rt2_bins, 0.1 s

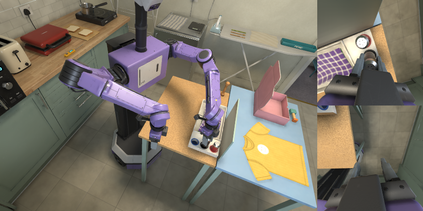R 439 -271 182, 0 0 -100, 50 -87 0, 62. L 611 -21 86, 18 -3 -98, -17 -98 0, 35. Base. Camera 702 -623 923, -41 53 -74, 73 68 8

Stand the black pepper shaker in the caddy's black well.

0 128 128 128 128 128 128 87 128 128 123 128 128 128 187 128 128 128
